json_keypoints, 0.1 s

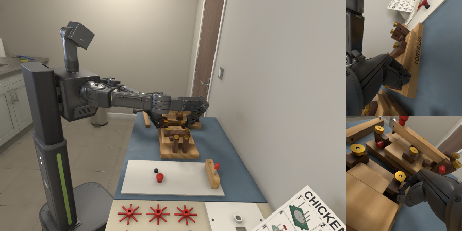R 539 -441 906, -30 -3 -95, 64 73 -22, 6, tips 14 25 104, 13 50 105, 5 38 52, -8 36 47, -18 35 43. L 397 -320 904, 26 -23 -94, 6 97 -22, 0, tips 12 -35 103, 20 -40 105, 4 -40 104, -8 -34 51, -18 -34 46. Base. Camera -375 -1063 1469, 71 58 -41, 66 -74 10
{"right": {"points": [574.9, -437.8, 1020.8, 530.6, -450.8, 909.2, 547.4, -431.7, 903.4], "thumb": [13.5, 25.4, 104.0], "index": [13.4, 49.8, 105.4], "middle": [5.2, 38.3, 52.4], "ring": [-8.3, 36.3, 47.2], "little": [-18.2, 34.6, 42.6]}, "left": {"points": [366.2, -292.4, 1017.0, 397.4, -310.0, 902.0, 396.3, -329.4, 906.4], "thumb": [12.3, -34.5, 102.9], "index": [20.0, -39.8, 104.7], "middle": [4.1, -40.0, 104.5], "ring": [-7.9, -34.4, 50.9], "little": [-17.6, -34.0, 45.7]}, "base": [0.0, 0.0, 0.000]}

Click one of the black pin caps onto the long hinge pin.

{"right": {"points": [572.8, -435.5, 1020.6, 530.4, -446.2, 908.4, 543.3, -431.5, 903.9], "thumb": [14.7, 38.3, 100.1], "index": [15.1, 38.0, 100.9], "middle": [5.2, 38.3, 52.3], "ring": [-8.4, 35.6, 47.1], "little": [-17.9, 34.7, 42.6]}, "left": {"points": [366.6, -292.5, 1016.8, 397.8, -310.0, 901.8, 396.7, -329.5, 906.2], "thumb": [12.6, -37.5, 102.7], "index": [19.9, -41.1, 105.3], "middle": [4.5, -39.9, 104.6], "ring": [-8.0, -34.5, 51.1], "little": [-17.3, -34.0, 45.7]}}
